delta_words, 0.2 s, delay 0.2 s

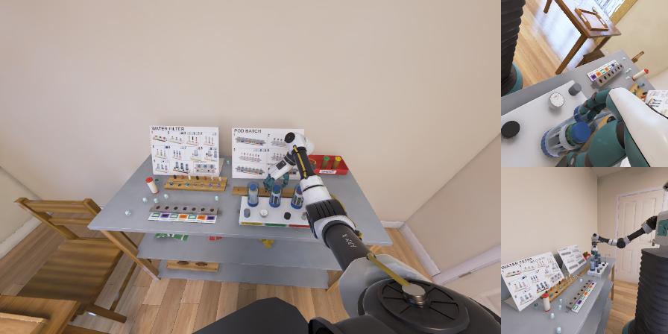R 120 571 531, 0 100 0, -94 0 -33, 60, tips 15 9 124, 24 85 125, 6 84 126, -10 40 66, -21 39 60. Base. Head -22 40. Camera 723, 0 65 76, 100 0 0

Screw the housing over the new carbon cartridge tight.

R right 2 near 1 ccw 3 open 1t500500500i500501500m500500500r500500500l500500500 B500500500 E500500
